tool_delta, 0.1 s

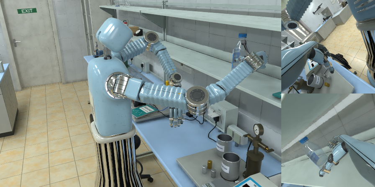R 523 331 1251, -38 31 87, 92 0 40, 108, tips 16 23 127, 25 156 127, 7 155 127, -11 156 122, -27 152 106. L 143 656 1223, 0 100 0, 10 0 100, 56, tips 16 -53 128, 25 -125 127, 6 -126 128, -11 -126 122, -27 -129 106. Camera 927, -2 37 93, 100 5 0

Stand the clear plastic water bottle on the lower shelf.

R500489497501500500500t500500500i500500500m500500500r500500500l499504496 L501500500500500500499t501500500i500500500m500499500r499500500l500500500
